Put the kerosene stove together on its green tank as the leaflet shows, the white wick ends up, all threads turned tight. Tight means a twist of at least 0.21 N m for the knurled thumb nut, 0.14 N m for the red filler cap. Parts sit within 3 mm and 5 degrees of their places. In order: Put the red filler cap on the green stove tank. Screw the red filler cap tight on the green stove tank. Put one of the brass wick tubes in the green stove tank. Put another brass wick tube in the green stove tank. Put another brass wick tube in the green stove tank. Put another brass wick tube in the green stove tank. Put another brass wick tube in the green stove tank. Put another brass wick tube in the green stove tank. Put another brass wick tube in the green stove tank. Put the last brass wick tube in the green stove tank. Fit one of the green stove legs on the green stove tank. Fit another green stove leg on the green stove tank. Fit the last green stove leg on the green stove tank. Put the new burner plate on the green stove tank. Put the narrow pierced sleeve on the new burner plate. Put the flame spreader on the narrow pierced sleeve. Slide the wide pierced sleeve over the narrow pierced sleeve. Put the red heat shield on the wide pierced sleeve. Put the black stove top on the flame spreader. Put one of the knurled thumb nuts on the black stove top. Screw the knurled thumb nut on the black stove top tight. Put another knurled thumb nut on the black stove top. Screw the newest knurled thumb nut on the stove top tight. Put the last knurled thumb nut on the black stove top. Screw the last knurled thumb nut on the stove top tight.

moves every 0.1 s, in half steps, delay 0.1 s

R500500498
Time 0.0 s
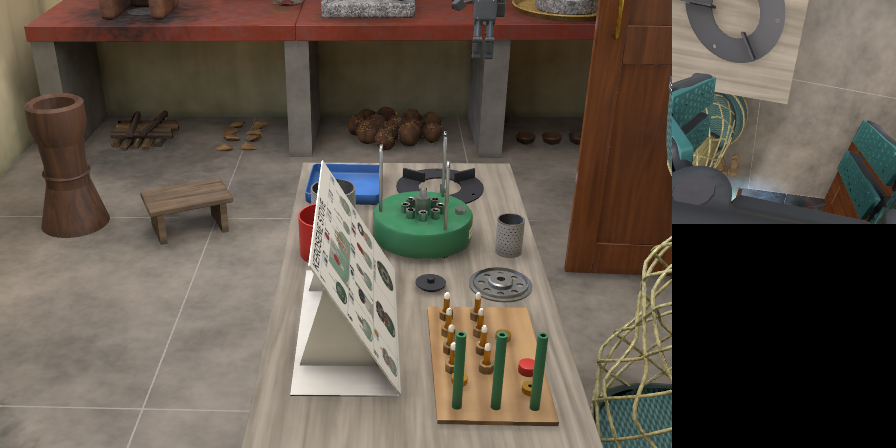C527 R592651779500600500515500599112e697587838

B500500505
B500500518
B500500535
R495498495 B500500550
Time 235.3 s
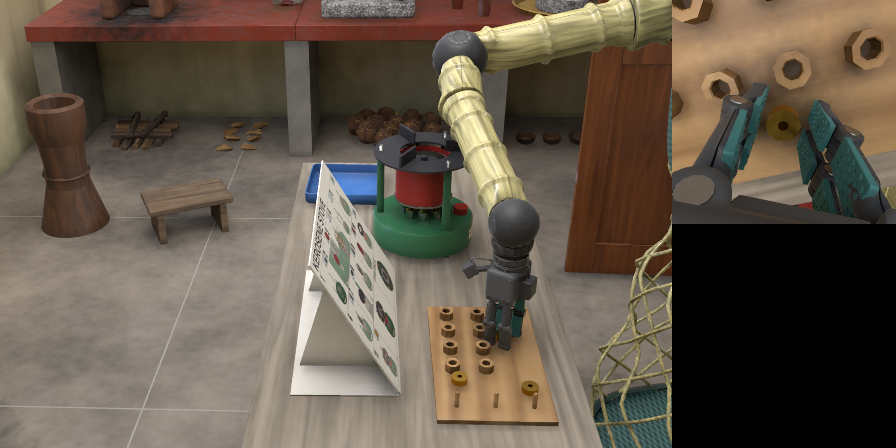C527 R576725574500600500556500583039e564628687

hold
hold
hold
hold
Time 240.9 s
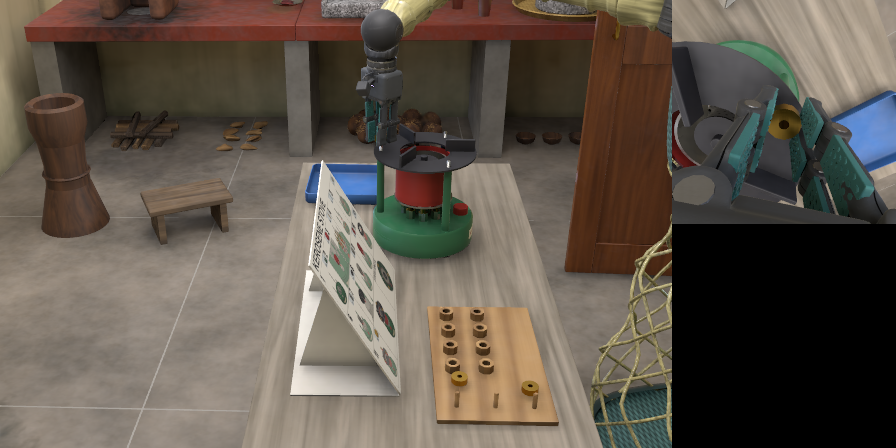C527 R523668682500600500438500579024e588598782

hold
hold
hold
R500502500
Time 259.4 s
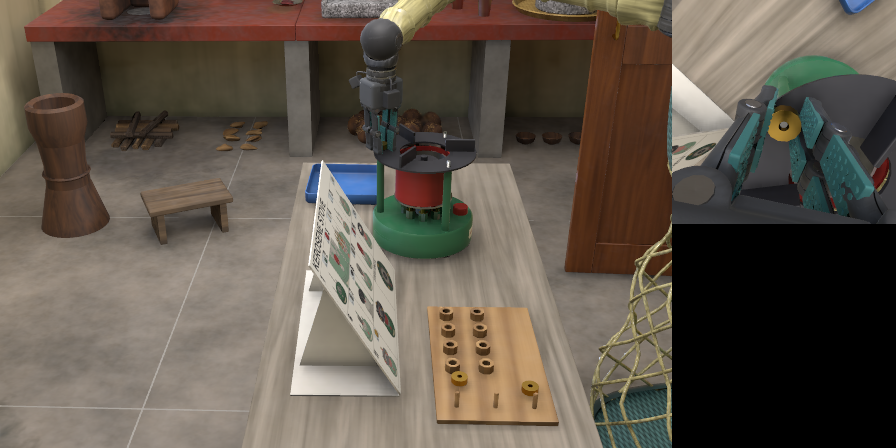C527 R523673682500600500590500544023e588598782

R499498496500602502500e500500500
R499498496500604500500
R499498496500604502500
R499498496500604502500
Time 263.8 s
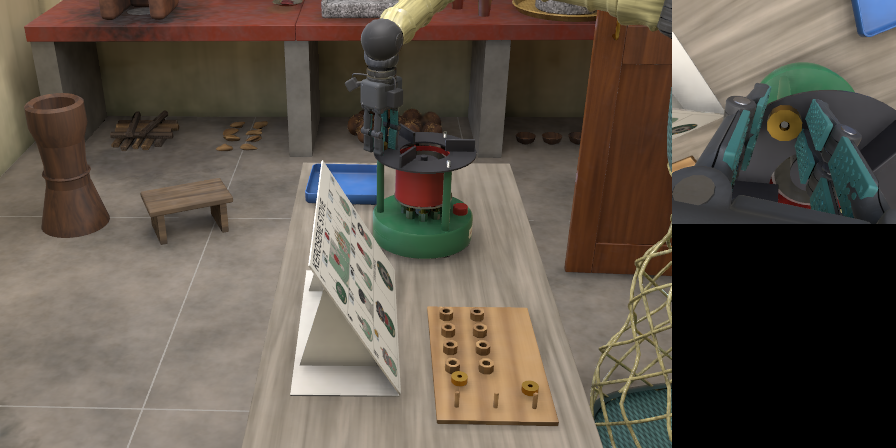C527 R523673682499600500561500580036e588598782

R500500498500398500500
R502500500500398500500
R502500500500398500500e500504500
R500500498500398500500
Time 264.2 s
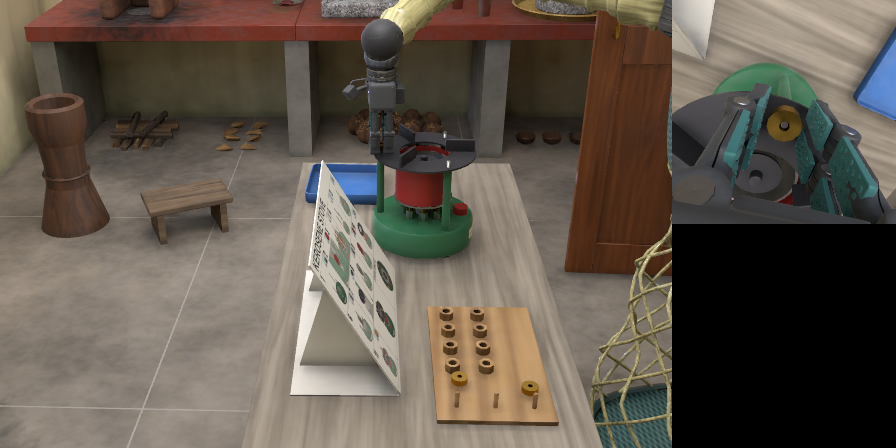C527 R523673682499600500487500599036e588598782

R500500498500398500500e500504500
R500498498500418500500
R502498500500458500500
hold
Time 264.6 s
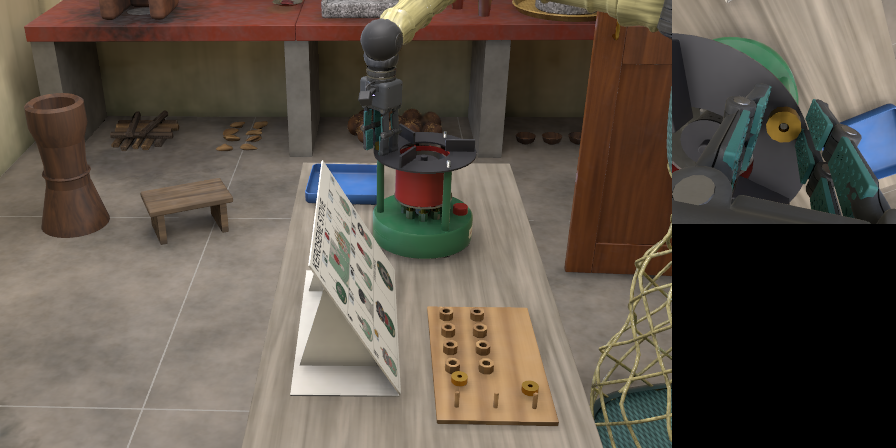C527 R523673681499600500429500571036e588599782

hold
hold
R500500498502502500464
hold
R500500498500500500500
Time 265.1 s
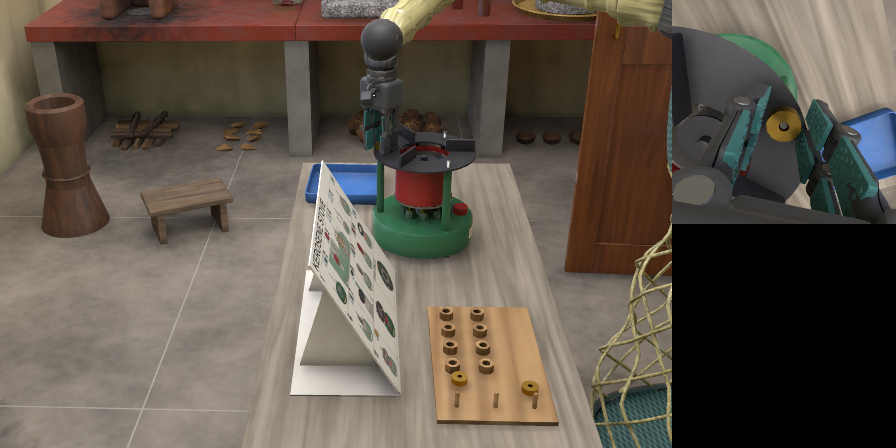C527 R523673681500600501428499570032e588599782

hold
hold
hold
R500500500500520500500
R500500500500560500500e500506502
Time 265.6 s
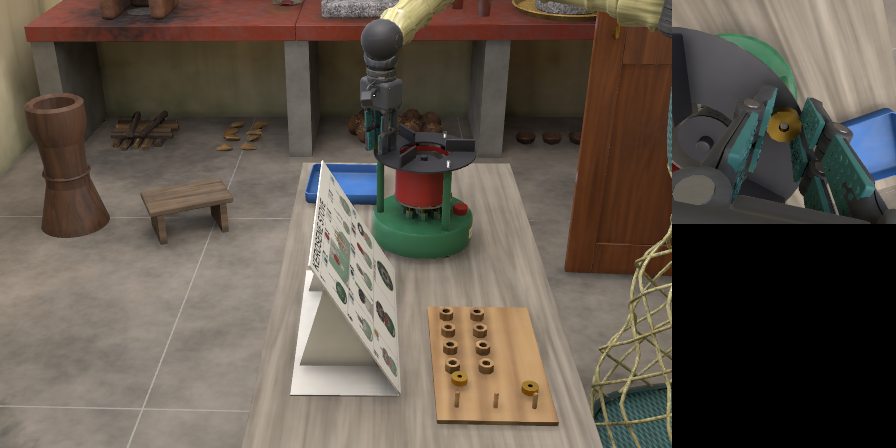C527 R523673681500600500428499569025e588599782

R500500500500590500500
R502500500500602500500
R502500498500604500500
R502500498500602500500e500502500
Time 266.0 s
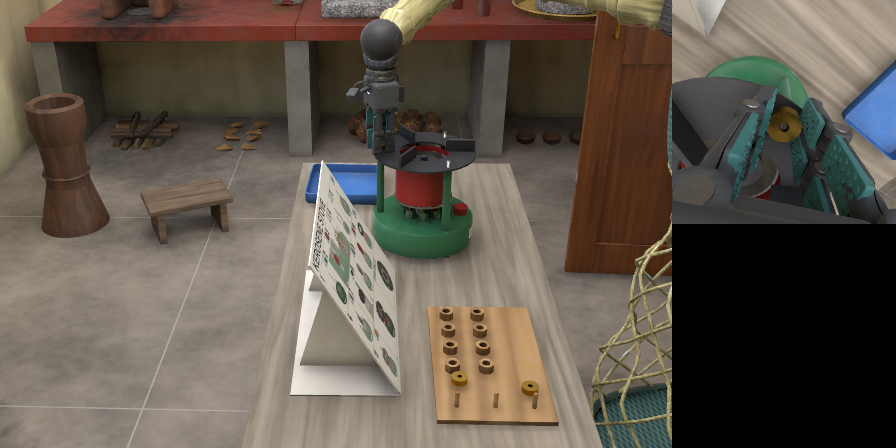C527 R523673682500600500479500598025e587599782

R502500498500602500500
R502500498500602500500
R502500498500602500500e500498500
R501500496500602500500
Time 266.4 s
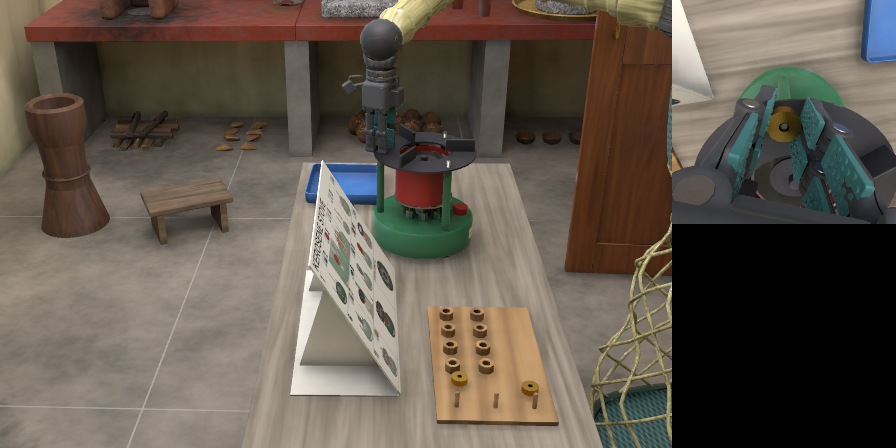C527 R523673682500600500554500584025e588598782

R501500496500602500500
R501500496500602502500e500500500
R501500496500602502500
R499500496498602500500
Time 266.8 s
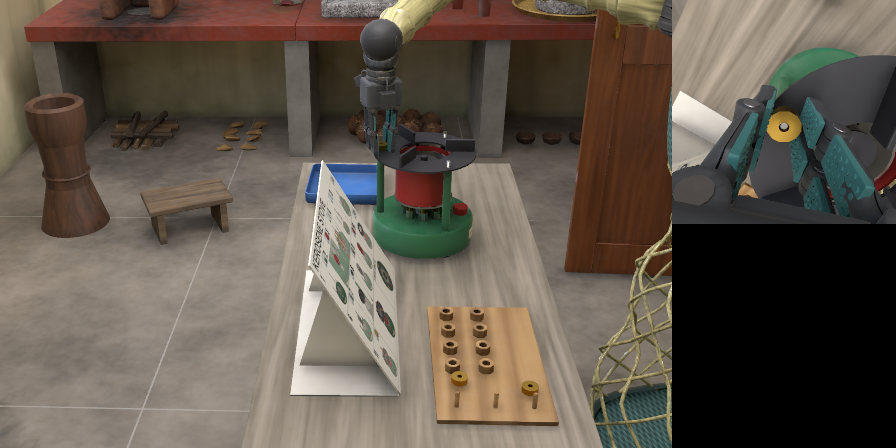C527 R523673682500600501598500521025e588598782

R499500494498602500500e500500500
R499500494500602502500
R499500496500602502500
R499500496500602502500e500500500
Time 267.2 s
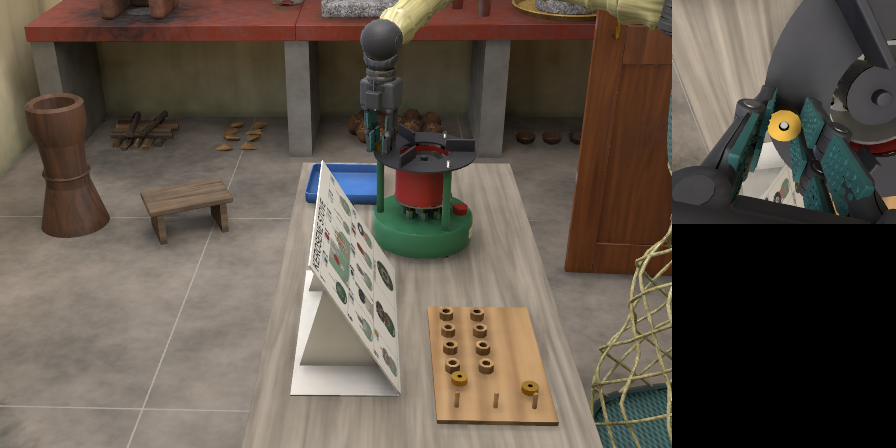C527 R523673682500600500585500447024e588597781

R499500496500602502500
R499500496500602502500
R497500496500604502500
R497500496500604502500e500500500
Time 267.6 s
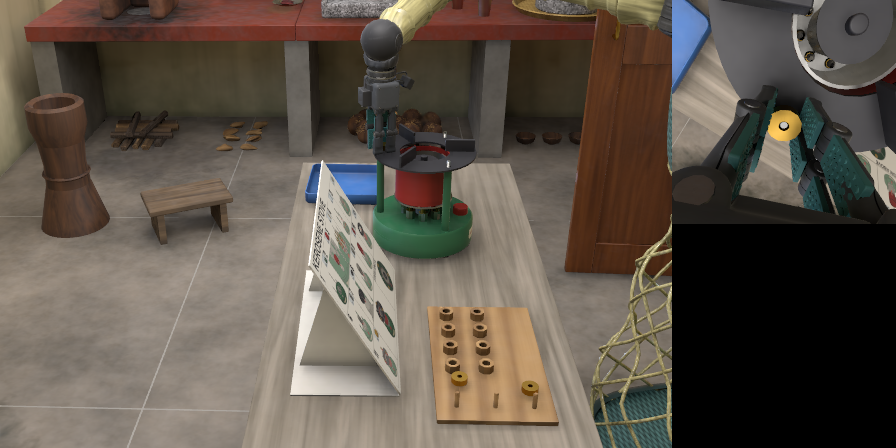C527 R523673682500600500523500403024e588596781

R497500496500602502500
R497500496500602502500
R497500496500602502500e497500496
R497500496500600502500
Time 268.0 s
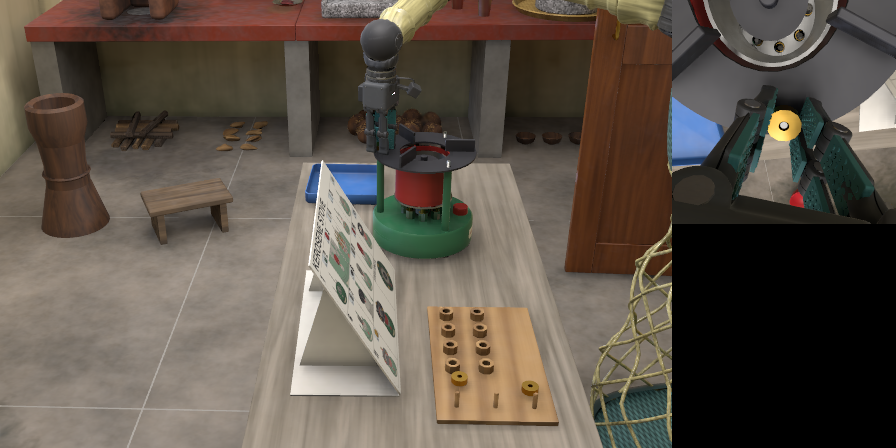C527 R523673682500600500447500415024e587596781

R497500496500594502500
R497500496500558502500
R497500496500522502500
hold
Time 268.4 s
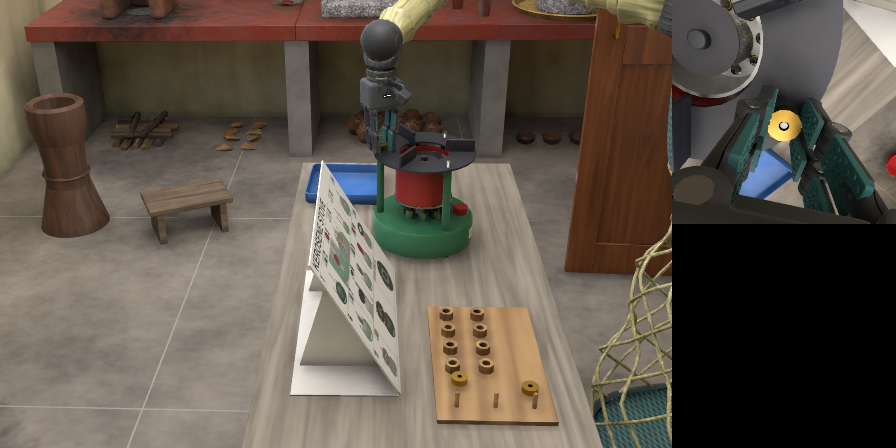C527 R523673682500600500407500463024e588595781

hold
R500500498500500500500
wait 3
R500500498500500500500
hold
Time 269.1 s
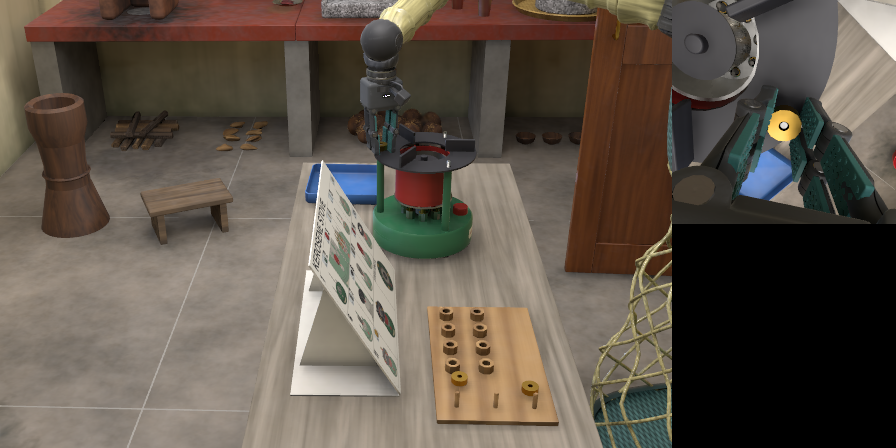C527 R523673682500600500406500466024e588595781

hold
hold
R500500498500500500512
hold
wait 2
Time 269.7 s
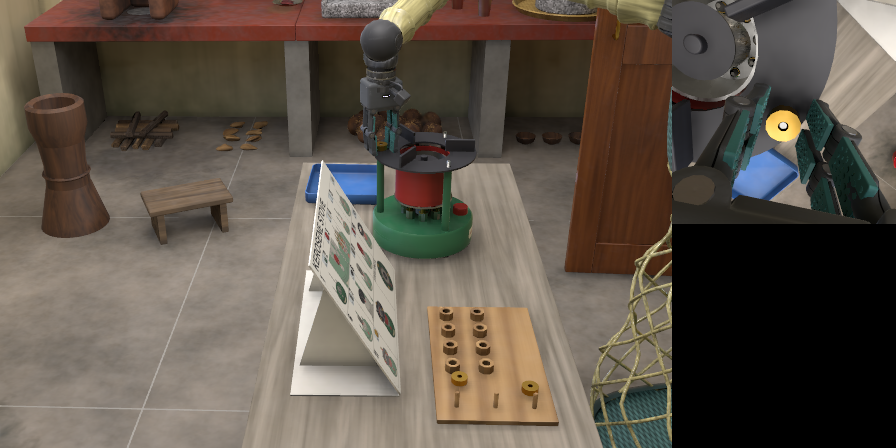C527 R523673682500600500406500466036e588595781

R502498500
R502498500500474500500
R500498498500438500500
R497500496500420500500
R499500496500408500500e498508498
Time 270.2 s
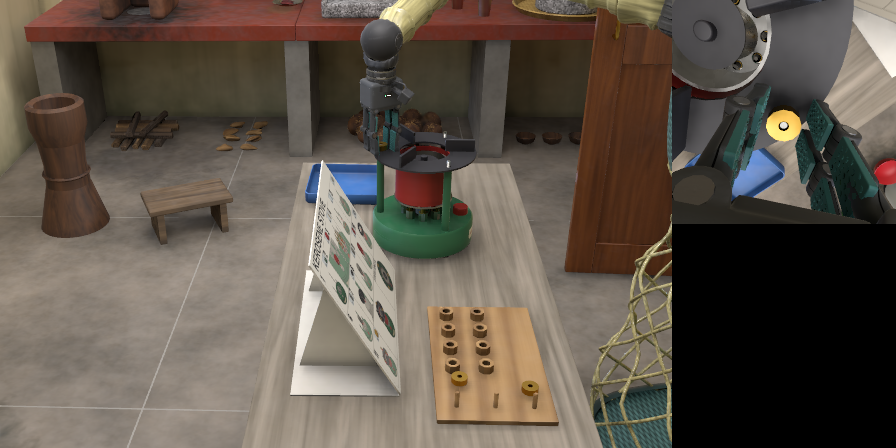C527 R523673682500600500416500446036e588595781

R500500498500402500500
R500500500500398500500
R502498500500398500500
R502498498500400500500e500508502
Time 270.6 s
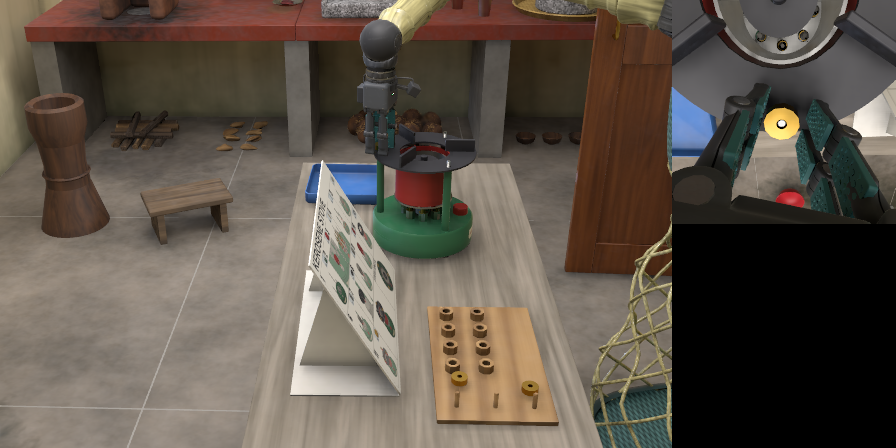C527 R523673681500600500474500404036e587596781

R500498498500400500500
R500502500500398500500
R502500500500398500500
R502500500500398500500e500504500
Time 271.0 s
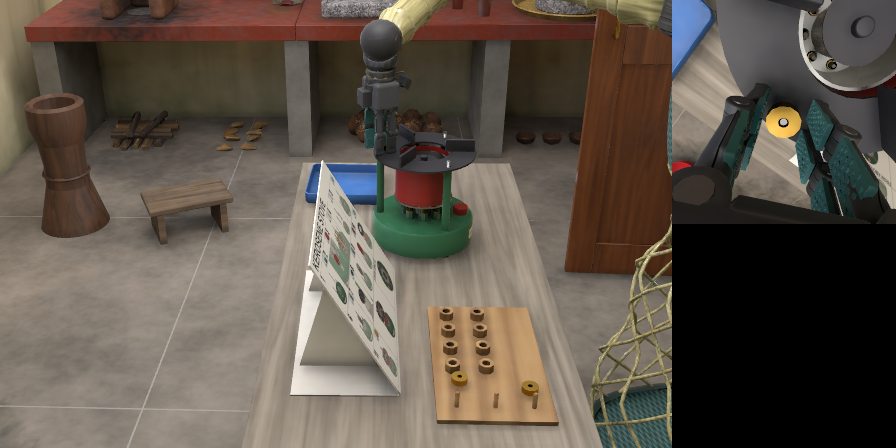C527 R523673681500600500548500412036e587596781

R502498498500400500500
R500500498500400500500e500510502
R500498500500398500500
R502500500500398498500
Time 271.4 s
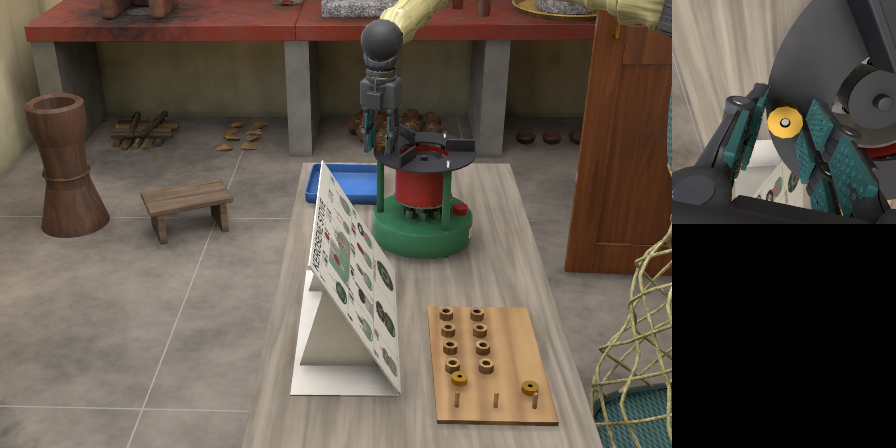C527 R523673681499600500596501471036e587597781

R502498500500398500500
R500500498500400500500e500504500
R500500498502400500500
R500500500502400500500
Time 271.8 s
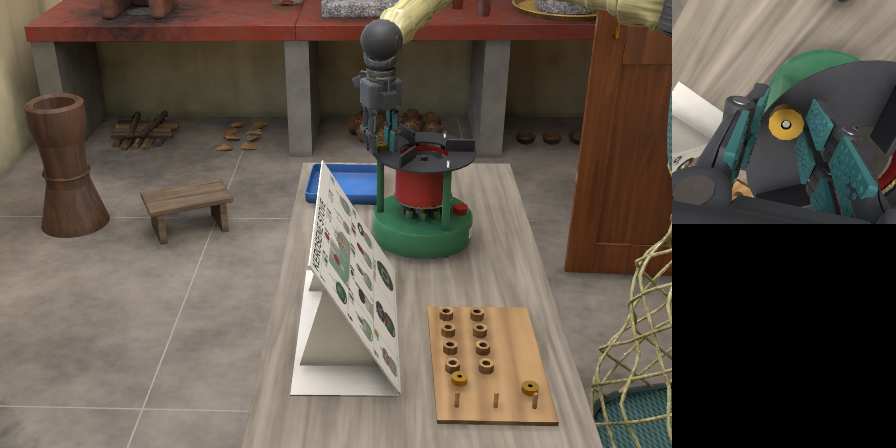C527 R523673681500600500588500547036e588598781

R500498500500400500500e500508502
R502498500500398500500
R502500500500398500500
R500500498500400500500
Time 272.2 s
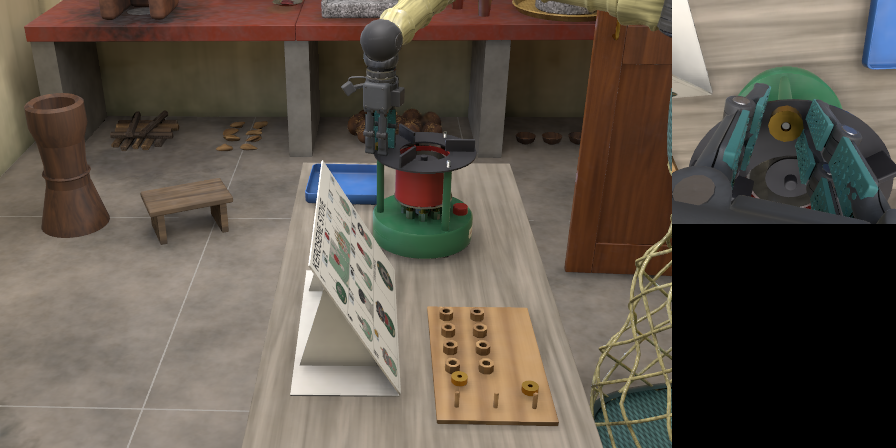C527 R523673681499600500530500595036e587599782

R500500498500398500500e500504500
R502498498500400500500
R502500500500402500500
R500498500500434500500
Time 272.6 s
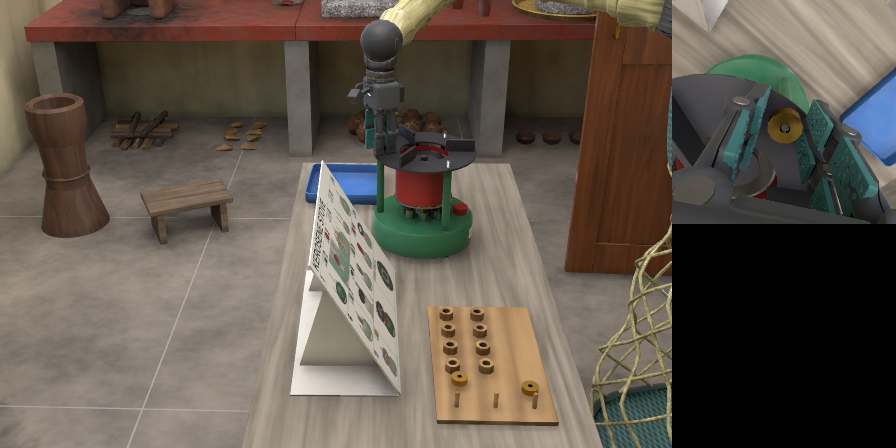C527 R523673681499600500455500590036e588599782

R500498498502476500500e498508498
hold
R500502498500500500500
hold
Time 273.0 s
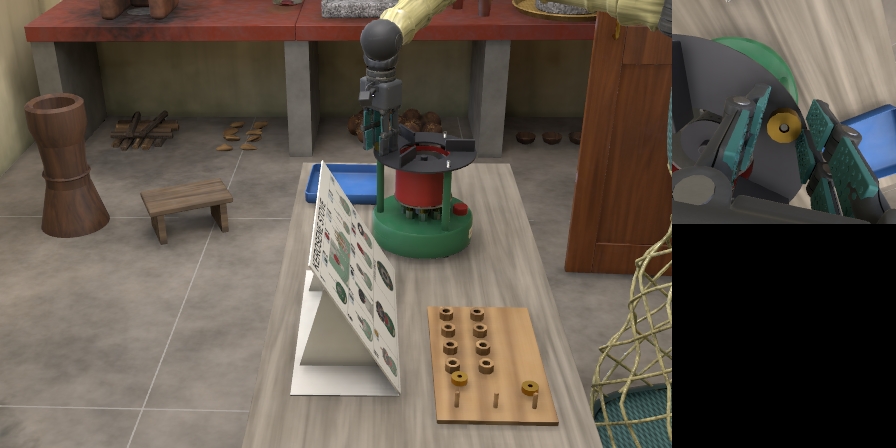C527 R523673681500600501431499572036e587600781

R502498500500500500464
R502498500
hold
hold
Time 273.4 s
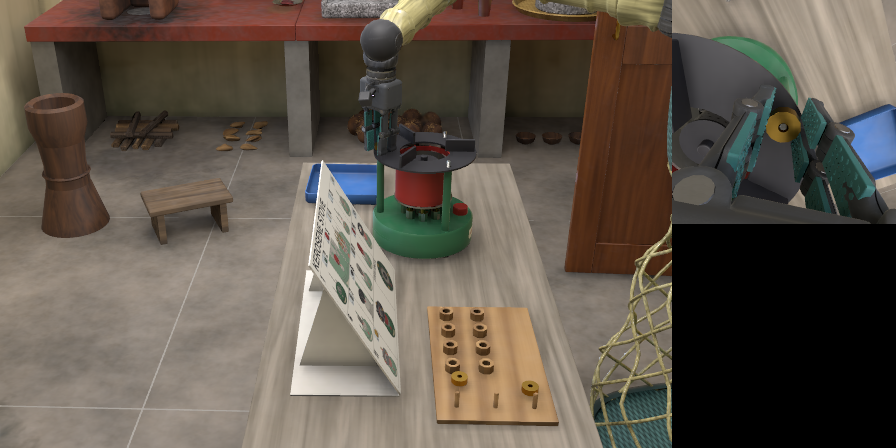C527 R523673682500600500431499572025e587600782

R500500498500502500500
R500500498500534500500
R500500498500574500500
R499500496500596500500
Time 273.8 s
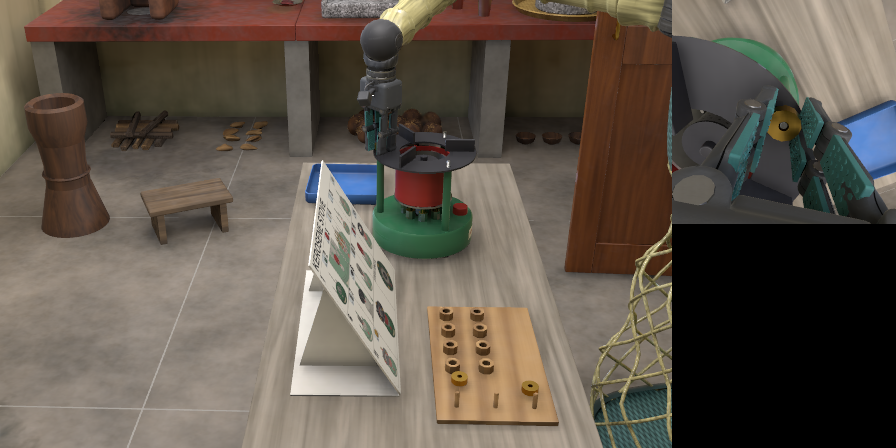C527 R523673682500600500439500579024e588600782

R499500496500600500500e497500496
R499500496500600502500
R499500496500600502500
R499500496500602500500e500498500
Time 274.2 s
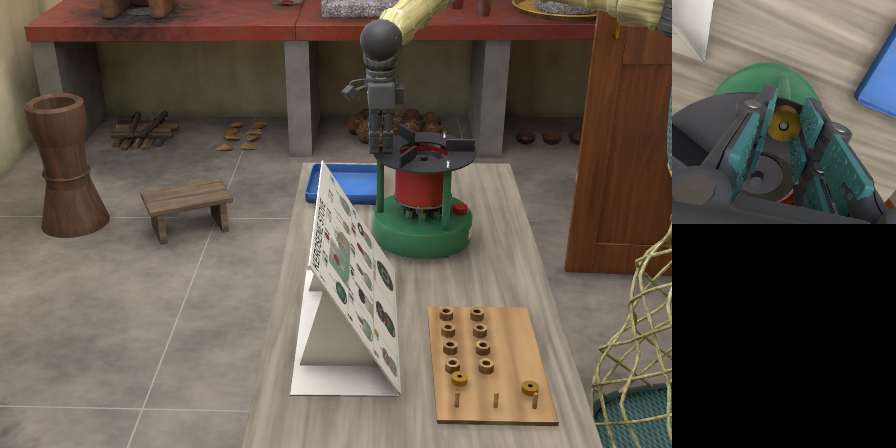C527 R523673682500600500508500600024e588599782

R499500496500602500500
R499500496500600500500
R499500496500600500500e500498500
R499500496500600500500
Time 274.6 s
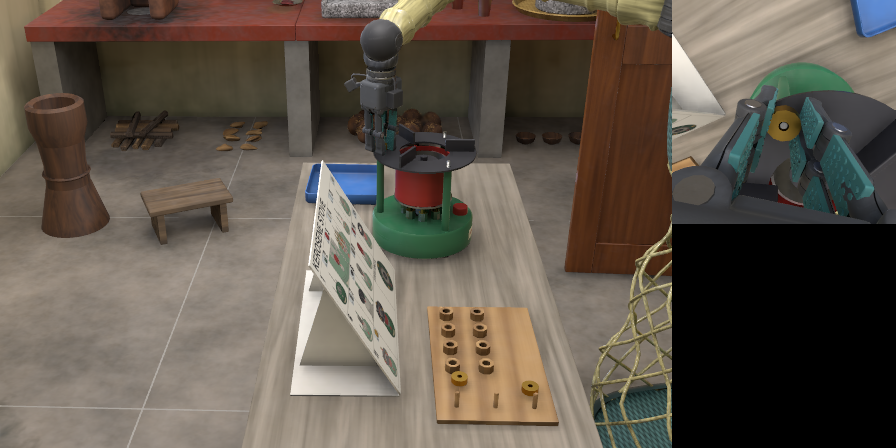C527 R523673682500600500575500566024e588598781

R499500496500600500500e497500496
R499500496500600502500
R499500496500600502500
R499500496500600500500e500498500
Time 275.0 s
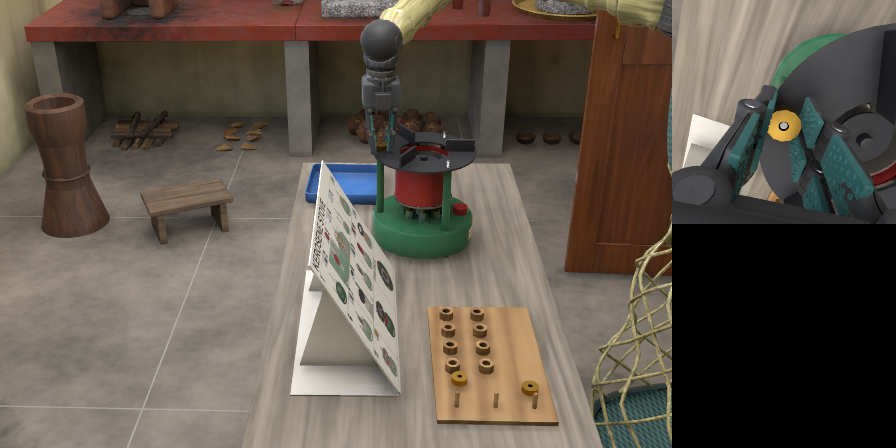C527 R523673682500600500600500496024e588597781

R499500496500600500500
R499500496500600502500e500500500
R499500496500600502500
R499500496500600502500
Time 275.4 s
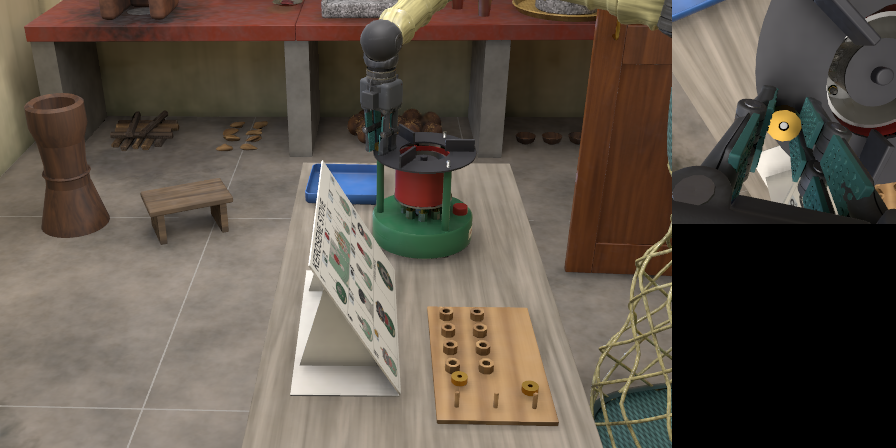C527 R523673682500600501570500429024e587597781

R497500496500602502500e500500500
R497500496500602502500
R497500496500602502500
R497500496500600502500
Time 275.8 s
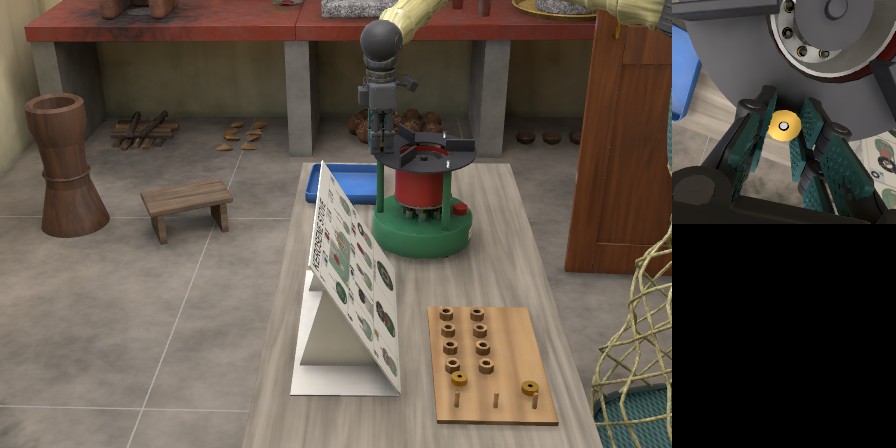C527 R523673682500600500501500400024e587596781

R497500496500600502500e500498500
R499500496500600502500
R499500496500584502500
R499500496500560502500
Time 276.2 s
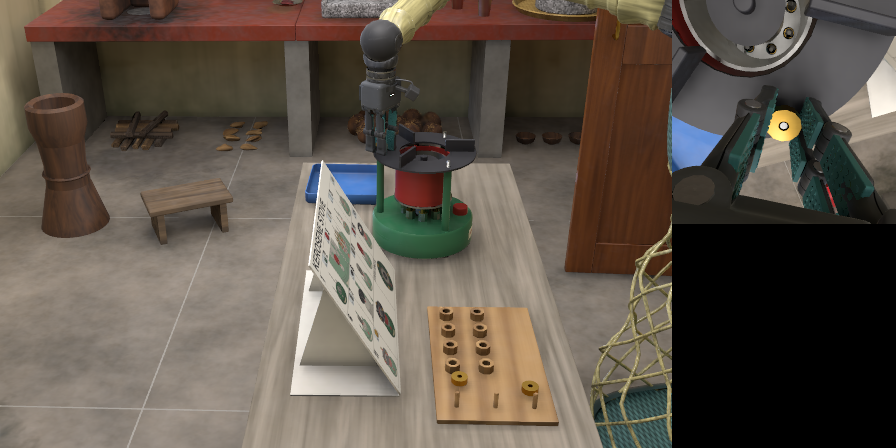C527 R523673682500600500432500427024e587595781

R499500496500544502500e500506502
R499500496500538500500
R499500496500530500500
hold
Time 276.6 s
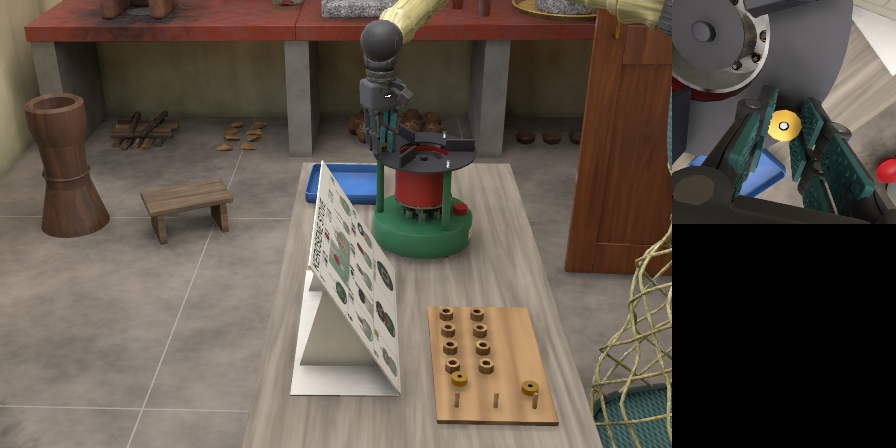C527 R523673682500600500410500457024e587595781

hold
hold
R499500496500510500500
R499500496500520500500
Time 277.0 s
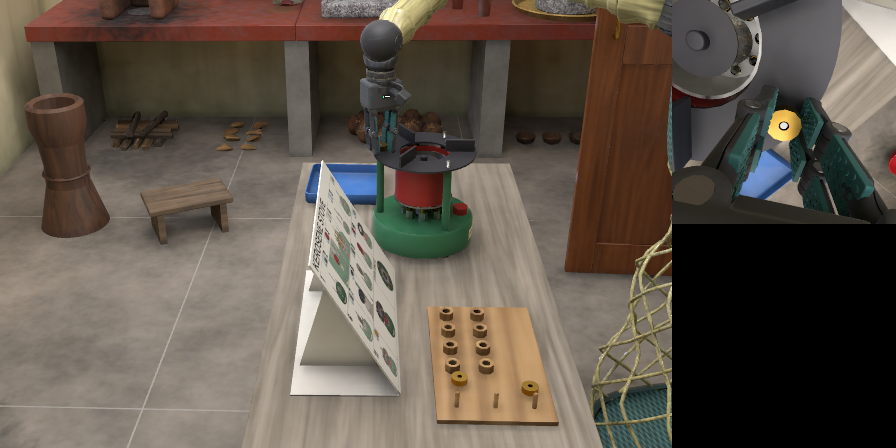C527 R523673682500600500407500463023e587595781

R499500496500522502500
R499500496500520502500
R499500496500514500500
hold
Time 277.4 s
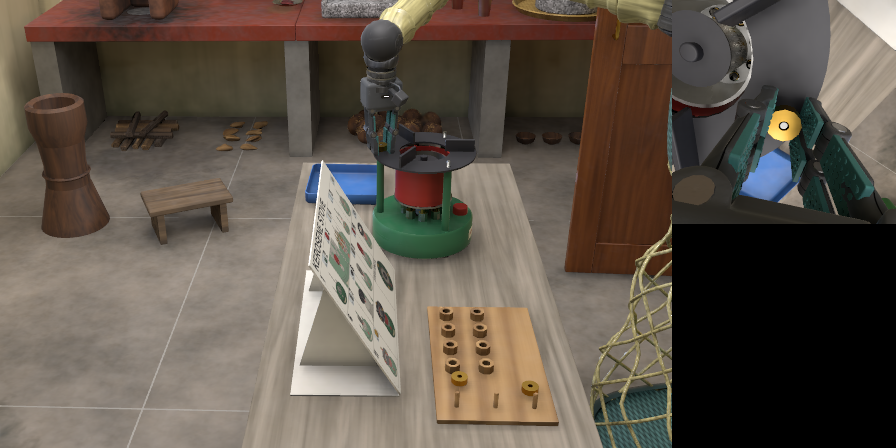C527 R523673682500600500403500477023e587595781

hold
R499500496500514500500
R499500496500526500500
R499500496500520500500
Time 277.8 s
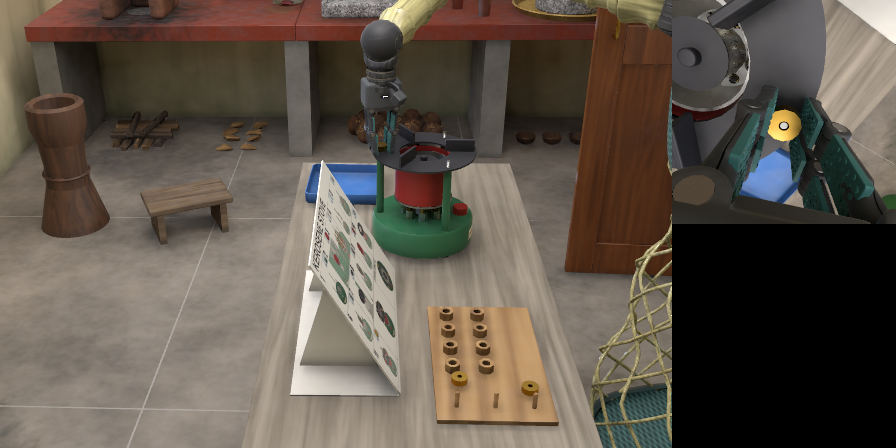C527 R523673682500600500402500481023e587595781

hold
R499500496500504500500
hold
hold
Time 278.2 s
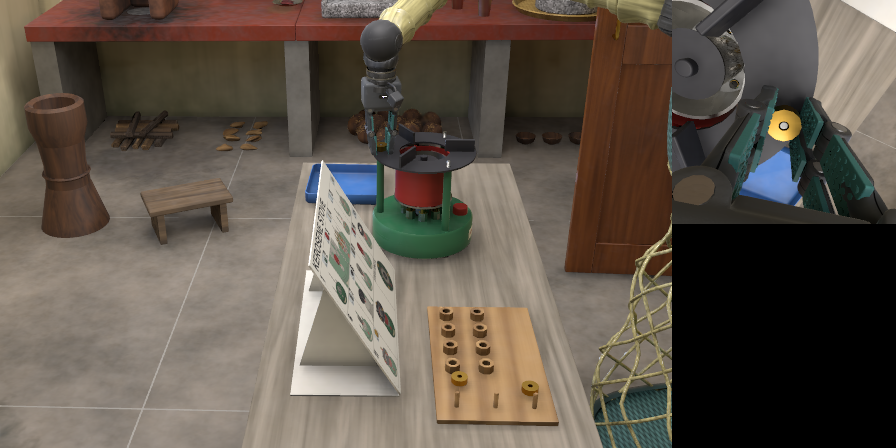C527 R523674682500600500401500489023e587594781

hold
R500500498500500500500
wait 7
R500500498500500500514
hold
hold
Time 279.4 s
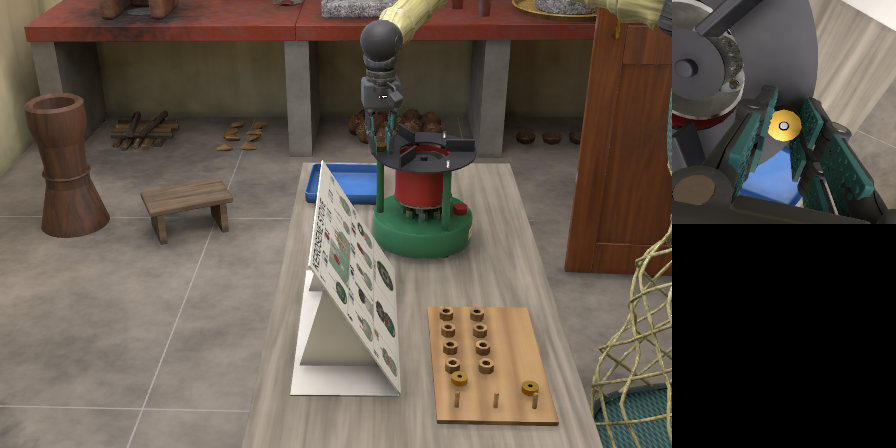C527 R523673682500600500401500490033e587594781

hold
R502498500
R502486500
R499470496
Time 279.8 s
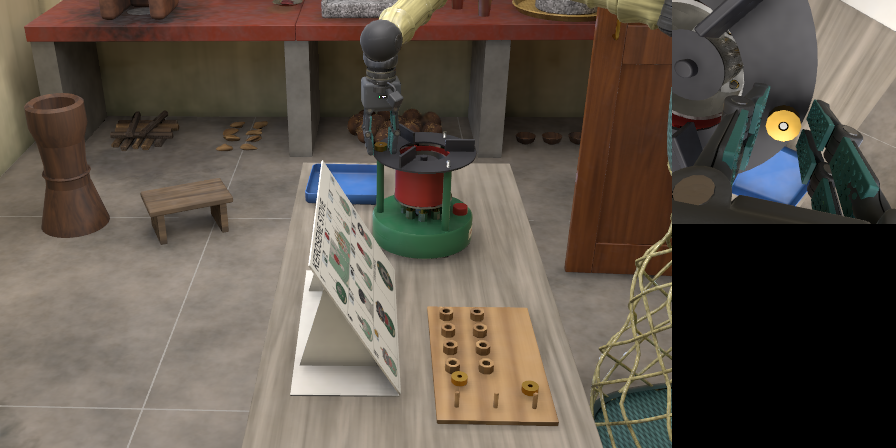C527 R523673682500600500401500490038e587594781

R500446486500494500500
R504424473500484500500
R511428446500466502500
R518454417500446500500e468480448
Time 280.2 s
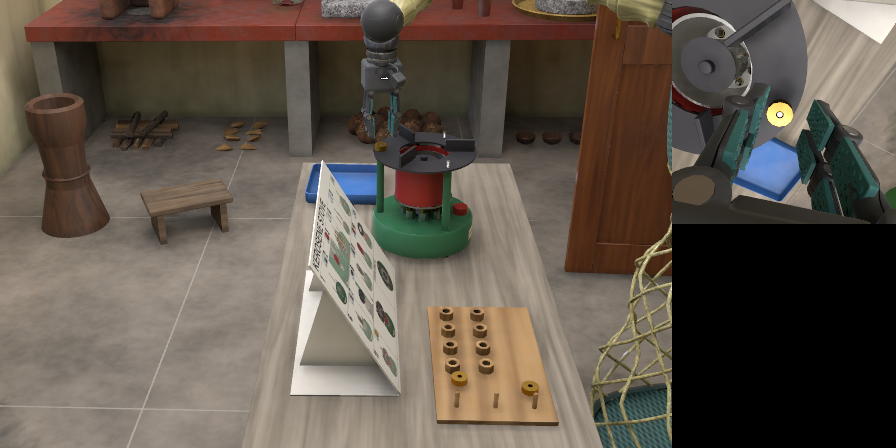C527 R523660678500600500402499481038e587589780

R520484398502434500500e458496435
R521506390502430500500e455504428
R521520392500430500500e457506423
R521528394500430500500e459514423
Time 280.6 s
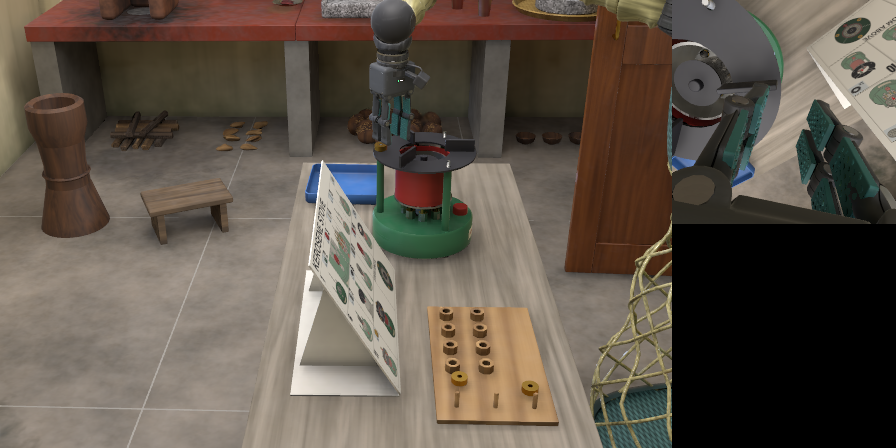C527 R528658656500600501423500436038e579587766

R522534396500430500500
R522538396498432498522
R522542398498434498500
R520544400498434500500
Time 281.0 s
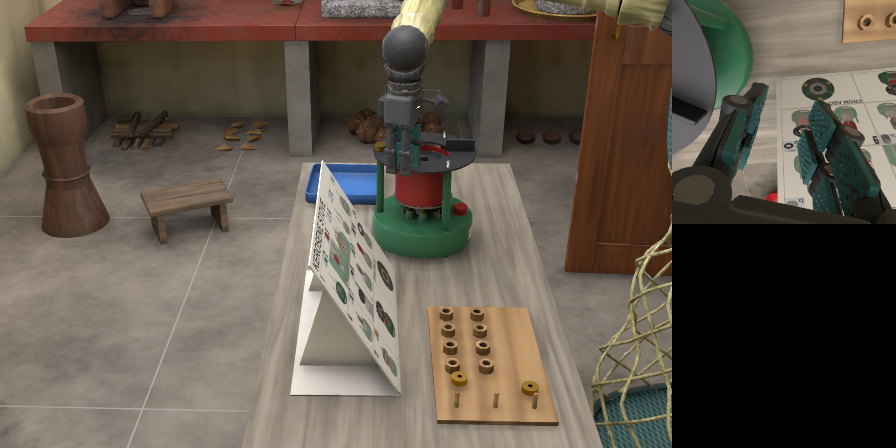C527 R533666633500600501466501406047e570590748

R520546402500434502500e474530419
R520548402500434502500e475538413
R520550402498436500500
R519550402498436500500
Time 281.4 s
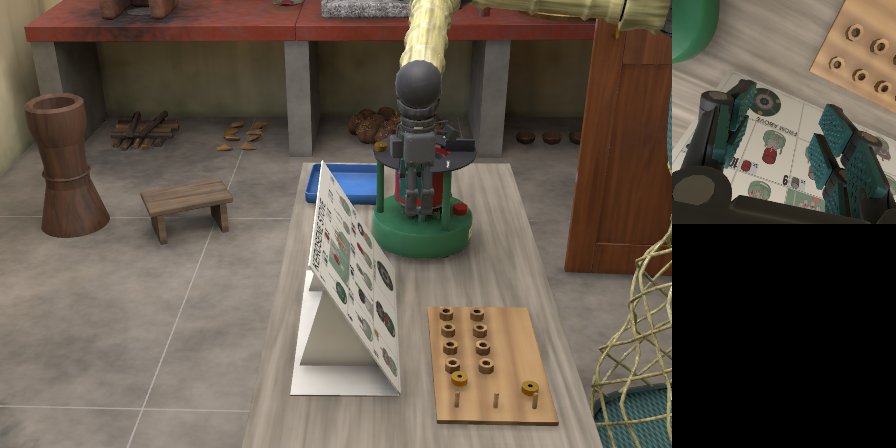C527 R537676611500600501516501401060e564597729

R520550402500436500500
R520548402500436500500
R519550404498436500500
R519550404498436500500
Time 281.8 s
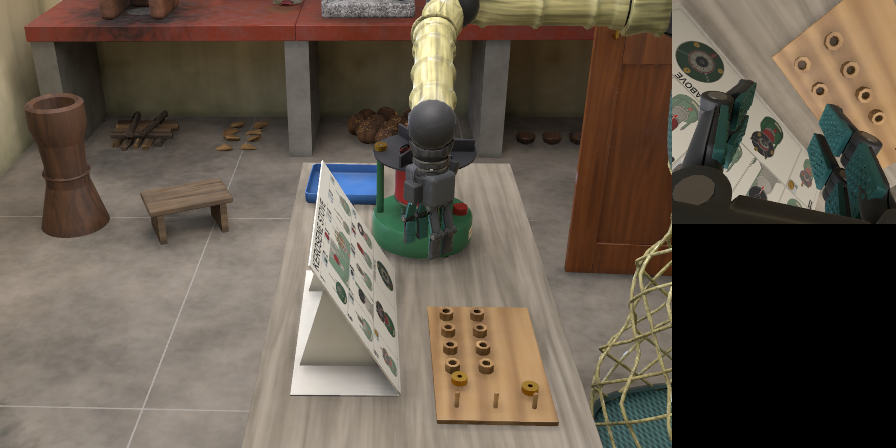C527 R542687589500600501561501421060e562603707

R519550404498436502500
R519550402498436502500e509544410
R520548402498434500500
R521548404500436500500
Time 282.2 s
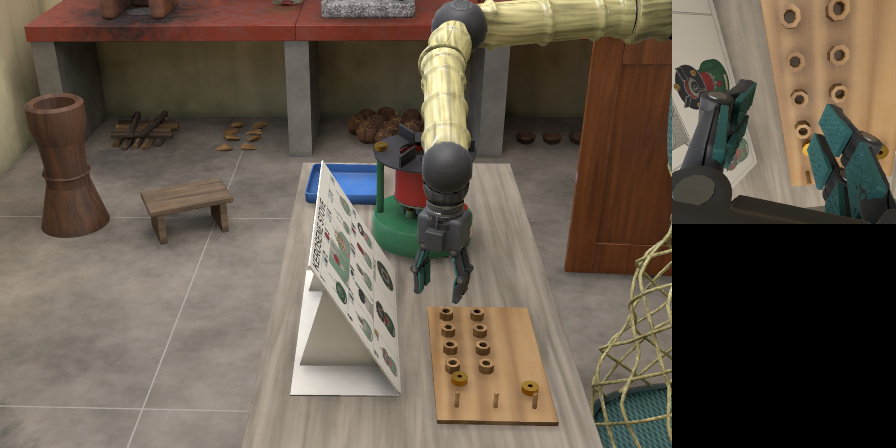C527 R546698568500600501591500460060e563612686

R517544409498440502500
R518544415498442502500
R513534432498454502500
R507526451498468500500
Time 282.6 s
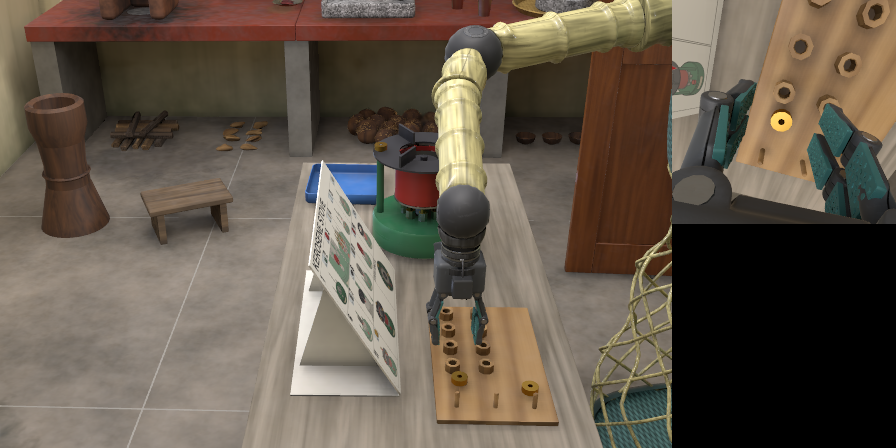C527 R551708548500600501600500504060e568620665

R502516469498480500500
R502508484500488502500
R501504494500494502500
hold
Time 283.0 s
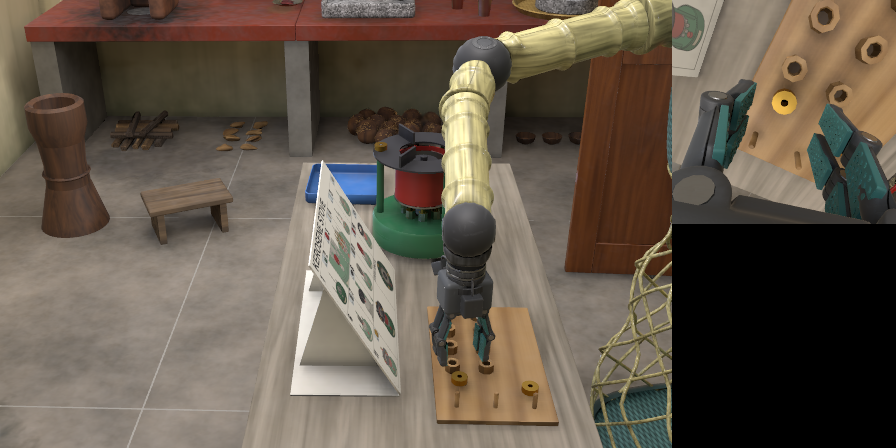C527 R552711542500600501598500519060e571623657

hold
hold
hold
hold
R500500502
